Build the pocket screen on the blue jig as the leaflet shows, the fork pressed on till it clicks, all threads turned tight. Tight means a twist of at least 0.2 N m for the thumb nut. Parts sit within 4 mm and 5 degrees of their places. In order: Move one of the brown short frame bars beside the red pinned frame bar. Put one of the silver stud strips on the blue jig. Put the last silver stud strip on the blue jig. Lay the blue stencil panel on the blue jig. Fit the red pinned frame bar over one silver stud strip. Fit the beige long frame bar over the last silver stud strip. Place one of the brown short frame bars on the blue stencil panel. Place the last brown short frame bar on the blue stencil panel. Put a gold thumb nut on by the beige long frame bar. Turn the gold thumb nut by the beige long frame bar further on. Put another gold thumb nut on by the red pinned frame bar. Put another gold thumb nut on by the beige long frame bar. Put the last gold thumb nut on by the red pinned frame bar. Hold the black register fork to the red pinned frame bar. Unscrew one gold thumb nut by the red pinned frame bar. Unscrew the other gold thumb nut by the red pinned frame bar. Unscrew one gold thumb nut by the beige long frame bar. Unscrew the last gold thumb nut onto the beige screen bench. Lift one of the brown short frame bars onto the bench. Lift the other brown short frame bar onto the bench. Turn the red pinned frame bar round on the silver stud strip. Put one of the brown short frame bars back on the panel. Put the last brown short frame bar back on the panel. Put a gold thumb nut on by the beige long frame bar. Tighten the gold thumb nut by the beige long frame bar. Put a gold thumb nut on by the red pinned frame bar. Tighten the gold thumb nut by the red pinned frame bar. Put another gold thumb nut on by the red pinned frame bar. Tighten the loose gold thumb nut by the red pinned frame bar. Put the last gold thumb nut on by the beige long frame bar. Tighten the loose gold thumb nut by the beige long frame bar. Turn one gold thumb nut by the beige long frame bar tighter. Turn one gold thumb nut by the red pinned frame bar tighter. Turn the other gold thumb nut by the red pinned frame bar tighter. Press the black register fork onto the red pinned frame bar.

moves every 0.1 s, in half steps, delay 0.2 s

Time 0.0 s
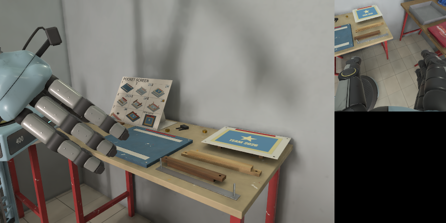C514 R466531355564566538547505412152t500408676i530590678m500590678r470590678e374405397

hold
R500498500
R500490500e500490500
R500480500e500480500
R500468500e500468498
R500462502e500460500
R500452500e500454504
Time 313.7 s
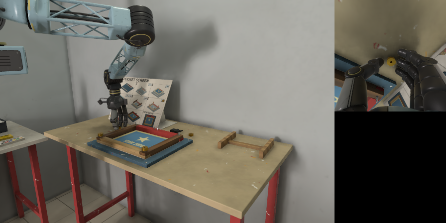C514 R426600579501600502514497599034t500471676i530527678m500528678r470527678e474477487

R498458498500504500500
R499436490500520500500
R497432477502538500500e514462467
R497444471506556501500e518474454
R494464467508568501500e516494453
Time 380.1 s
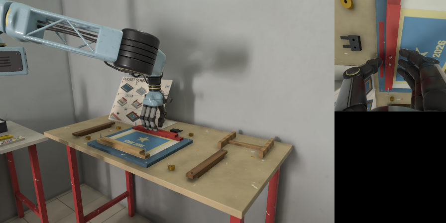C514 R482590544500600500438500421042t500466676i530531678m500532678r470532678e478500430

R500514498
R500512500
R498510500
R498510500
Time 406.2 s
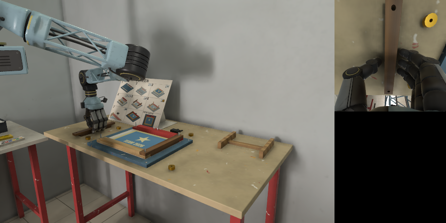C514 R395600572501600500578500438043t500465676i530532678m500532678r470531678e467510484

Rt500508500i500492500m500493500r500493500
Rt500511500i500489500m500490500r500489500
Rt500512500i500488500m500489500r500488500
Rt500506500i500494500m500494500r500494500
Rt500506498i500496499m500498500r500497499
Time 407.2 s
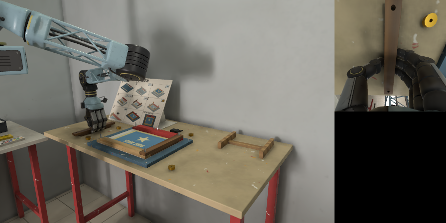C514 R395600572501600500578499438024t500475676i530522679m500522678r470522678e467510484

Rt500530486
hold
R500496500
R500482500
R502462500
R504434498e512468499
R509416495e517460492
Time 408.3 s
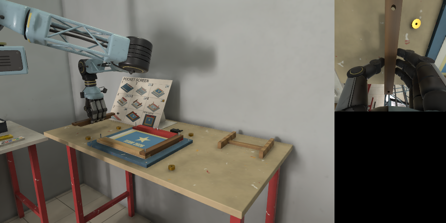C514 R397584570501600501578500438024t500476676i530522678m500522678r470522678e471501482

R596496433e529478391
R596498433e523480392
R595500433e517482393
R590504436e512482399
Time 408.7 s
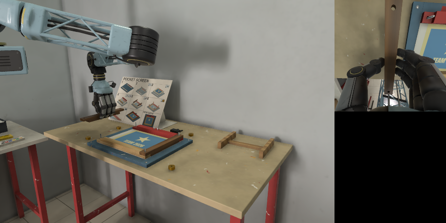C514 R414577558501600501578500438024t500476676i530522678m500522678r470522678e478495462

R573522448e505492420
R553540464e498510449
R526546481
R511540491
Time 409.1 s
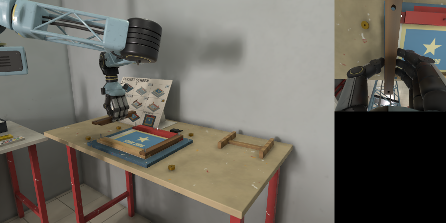C514 R433580545501600501578500438024t500476676i530522678m500522678r470522678e480493440

R500522498
hold
hold
hold
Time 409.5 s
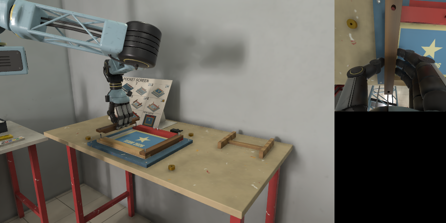C514 R436586543501600500578500438024t500476676i530522678m500522678r470522678e480495438

R500500500
R500504500498500498500
R498508500498500496500
R498510500498500496500
R498512500
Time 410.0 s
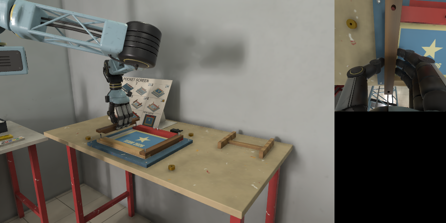C514 R436587543501600500578499438024t500476676i530522678m500522678r470522678e480495439

R500512500
R500512500
R500510500
R500510500
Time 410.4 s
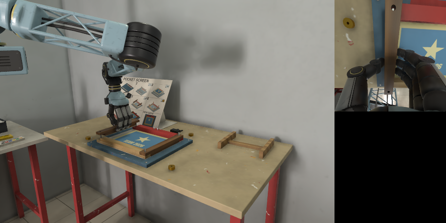C514 R436589543503600499578497438024t500476676i530522678m500522678r470522678e480496441

R500512500e496514502
R500512500
R500512500
R500510500
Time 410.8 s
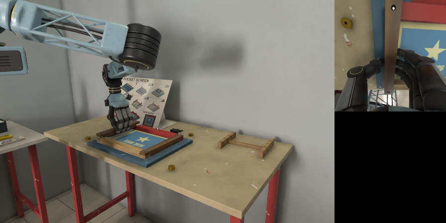C514 R435592543503600499578497438024t500476676i530522678m500522678r470522678e479498441

R500510500
R500510498
R500512498
R500512500
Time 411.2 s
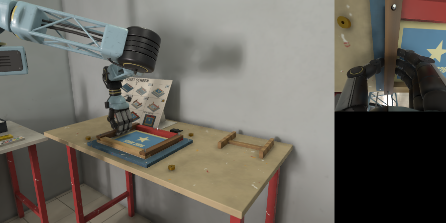C514 R436594544503600499578497438024t500476676i530522678m500522678r470522678e479499441

R500508500
R500500500
hold
hold
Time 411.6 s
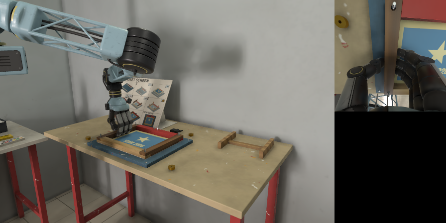C514 R436596543503600499578497438024t500476676i530522678m500522678r470522678e479499441

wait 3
Rt500526489i500484494m500486495r500485495
Rt500511496i500493498m500494498r500493498
Rt500499500i500501500m500501500r500500501
Rr500501500
Ri500501500m500501500
Rt500500499r500501499
Rt500498500i500502500m500502500r500502500
Rt500494500i500507500m500506500r500506500
Rt500492500i500508499m500507500r500507500
Rt500495500i500505500m500505500r500505500
Rt500498500i500502500m500502500
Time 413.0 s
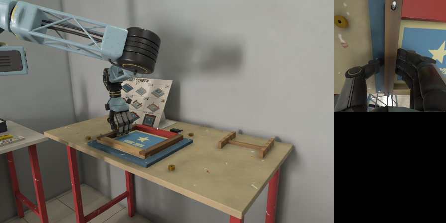C514 R436596543503600499578497438031t500472676i530526679m500526678r470526679e479499441

hold
Ri500499500
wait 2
R498478500t500503500i500497500m500497500r500497500
R496458500500498500500t500503499i500497499m500498499r500497499
R490448499500480500500t500511497i500494498m500494498r500493498e508466503
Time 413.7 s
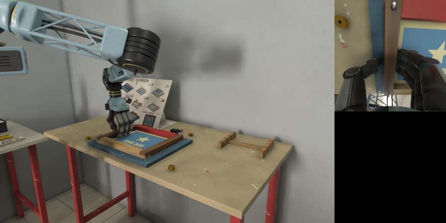C514 R436596543503600499578497438041t500467676i530531678m500531678r470531679e479499441

R486454498500460500500t500502500i500499500m500498500r500498500e509458505
R482464498500442500500t500506499i500497500m500497500r500497500e509454511
R484474500500432500500t500497502i500501501m500501501r500502501e509452513
R484484498500428500500r500501500e507456513
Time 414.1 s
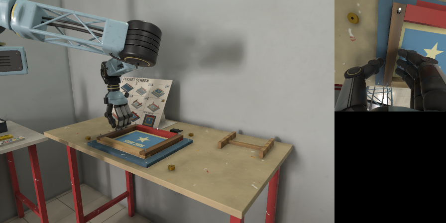C514 R434587543503600500586497449030t500473674i530526677m500526677r470526677e480493441

R484488498500426498500t500497501e505462513
R484490498500428498500e505462513
R482492498500428498500e505462511
R482494498500428496500e505462511
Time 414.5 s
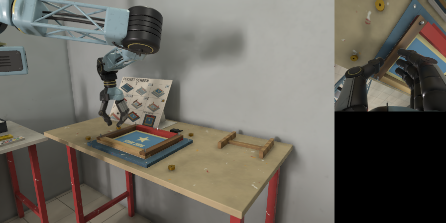C514 R430583543505600502600495502033t500471676i530527678m500527678r470527678e482482445

R482494498500428496500e502464514
R482494498500428496500e502460514
R482496498500428496500e503460512
R482498498501428494500e500462518
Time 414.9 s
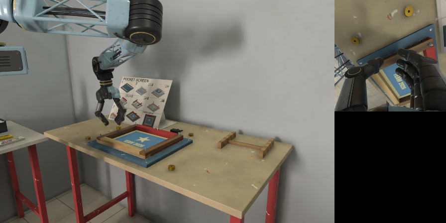C514 R427582543506600505589493545033t500471676i530527678m500527678r470527678e483476447

R482498498501428494500e500462520
R482498498499428494500e500460520
R480500498499428494500e497462524
R476500497499428492500e497458530
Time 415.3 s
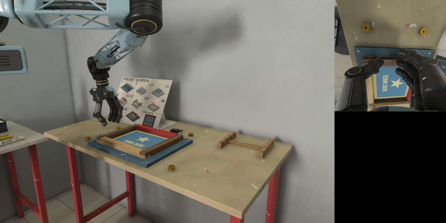C514 R423581542507599509555489583033t500471676i530527678m500527678r470527678e483468451

R472500497499430492500e494464534
R454498497499440494500e496476536
R434500494498454498500e492490547
R410508493491474505500e488508571
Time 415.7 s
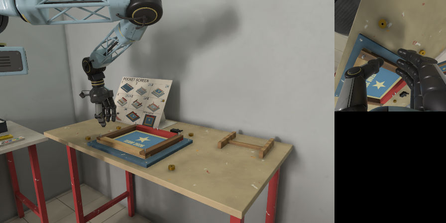C514 R418581542507599512501488599033t500471676i530527678m500527678r470527678e481459458

R402520495483490510500e484530585
R422542497481500510500e485546577
R452558498485502506500
R478558497e490552531
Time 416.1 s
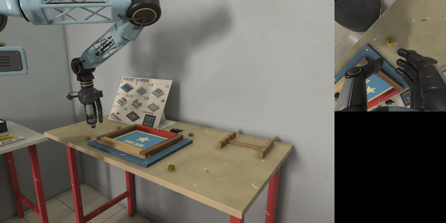C514 R400584540502600505485495599033t500471676i530527678m500527678r470527678e479464474

R492546499498500502500e497540510
R500526498e500522498
hold
hold
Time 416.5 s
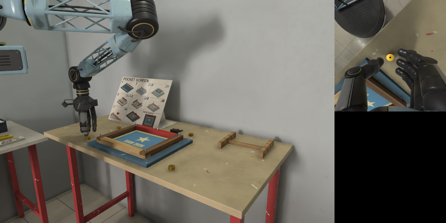C514 R396594540500600500486500599033t500471676i530527678m500527678r470527678e477471478

hold
R502502500
R502506500
R500510500
R500512500
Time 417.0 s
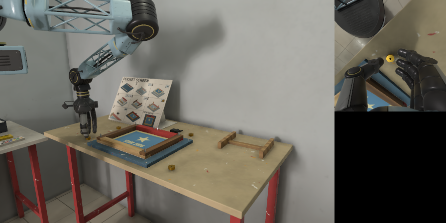C514 R396595540500600500486500599033t500471676i530527678m500527678r470527678e477472478

R500512500
R500512500
R500510500
R500510500
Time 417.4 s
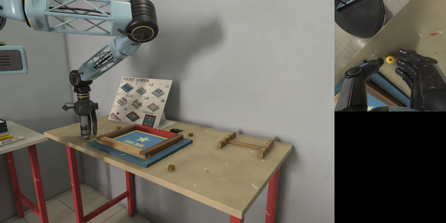C514 R396597540500600500486500599033t500471676i530527678m500527678r470527678e477473478

R500510500e500512498
R500512500e500516496
R500510500
R500500500
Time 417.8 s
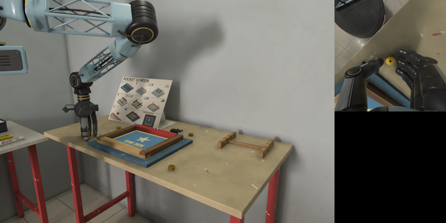C514 R396600540500600500486500599033t500471676i530527678m500527678r470527678e477475478

Ri500501500
hold
hold
hold
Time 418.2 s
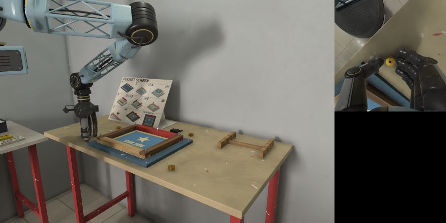C514 R396600540500600500486500599033t500470676i530527678m500527678r470527678e477476478

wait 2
Rt500504500i500497500m500496500r500496500
Rt500505500i500495500m500495500r500495500
hold
Rt500505500i500495500m500495500r500495500
Rt500505500i500495500m500495500r500495500
Rt500502500i500499500m500499500r500499500
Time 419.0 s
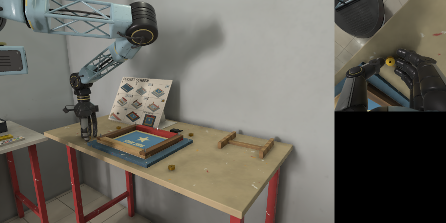C514 R396600540500600500486500599026t500474676i530524678m500523678r470523678e477476478

Rt500505498i500499499m500498499r500499499
Rt500509496i500498499m500495498r500498499
Rt500510496i500497499m500494498r500497499
Rt500510497i500496499m500492498r500496499
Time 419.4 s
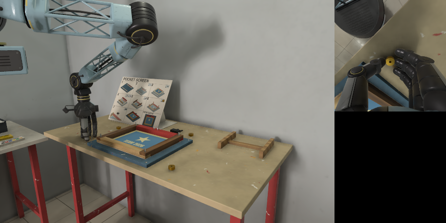C514 R396600540500600500486500599023t500476676i530520678m500522678r470520678e477476478

Rt500508498
Ri500497499m500490497r500497499
hold
R500496500t500508498i500498500m500489497
